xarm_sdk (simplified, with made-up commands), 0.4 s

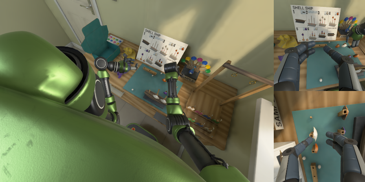R 625 31 883, 2 -21 -98, -100 -1 -2, 34, tips 0 -26 146, 12 25 146, -12 25 147. L 482 317 1064, 88 -15 -46, -17 -99 0, 21, tips 0 20 145, 12 -19 147, -12 -18 147. Base. Camera 86 36 1605, 37 24 -90, 55 -84 0
right.set_servo_cartesian([625.4, 30.9, 883.1, -178.7, -12.1, -89.7])
right.set_gripper_position(233)
right.move_thumb(0.0, -26.3, 145.7)
right.move_index(11.5, 25.4, 146.4)
right.move_middle(-11.5, 25.2, 146.8)
left.set_servo_cartesian([481.8, 316.6, 1064.3, 179.7, -62.8, -9.4])
left.set_gripper_position(142)
left.move_thumb(0.0, 19.5, 145.4)
left.move_index(11.5, -18.8, 146.5)
left.move_middle(-11.5, -18.3, 146.8)
base.move(0.0, 0.0, 0.0)

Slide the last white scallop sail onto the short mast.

right.set_servo_cartesian([649.2, 29.2, 874.2, -178.1, -14.9, -89.8])
right.move_thumb(0.0, -25.6, 145.7)
right.move_index(11.5, 24.8, 146.3)
right.move_middle(-11.5, 25.3, 146.7)
left.set_servo_cartesian([481.5, 316.6, 1064.5, 179.7, -62.8, -9.4])
left.move_thumb(0.0, 19.9, 145.6)
left.move_index(11.5, -19.1, 147.0)
left.move_middle(-11.5, -18.2, 146.8)
base.move(0.1, 0.0, 0.0)
